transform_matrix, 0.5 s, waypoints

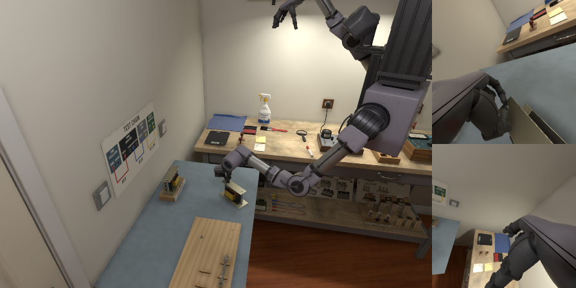R 555 -37 1726, 0 0 -100, 100 0 0, 96, tips 15 -12 123, 26 105 124, 5 106 125, -16 106 122, -40 102 103. L 586 384 989, -1 0 -100, -93 37 1, 4, tips 15 -32 108, 22 -57 110, 5 -45 64, -12 -43 56, -28 -40 51. Base. Camera -133 1225 1857, 59 -63 -50, -74 -67 -2
right matrix: 0.000 1.000 -0.001 0.555 1.000 0.000 0.001 -0.037 0.001 -0.001 -1.000 1.726; gripper: 0.096; thumb: 0.015 -0.012 0.123; index: 0.026 0.105 0.124; middle: 0.005 0.106 0.125; ring: -0.016 0.106 0.122; little: -0.040 0.102 0.103
left matrix: -0.370 -0.929 -0.009 0.586 -0.929 0.370 -0.003 0.384 0.006 0.007 -1.000 0.989; gripper: 0.004; thumb: 0.015 -0.032 0.108; index: 0.022 -0.057 0.110; middle: 0.005 -0.045 0.064; ring: -0.012 -0.043 0.056; little: -0.028 -0.040 0.051
base: 0.000 0.000 0.000

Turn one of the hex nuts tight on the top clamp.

right matrix: 0.000 1.000 0.000 0.555 1.000 0.000 0.000 -0.037 0.000 0.000 -1.000 1.727
left matrix: 0.687 -0.727 0.003 0.584 -0.727 -0.687 -0.006 0.386 0.006 0.002 -1.000 0.989; gripper: 0.007; thumb: 0.016 -0.031 0.108; index: 0.022 -0.062 0.110; middle: 0.005 -0.044 0.073; ring: -0.012 -0.041 0.065; little: -0.027 -0.038 0.059
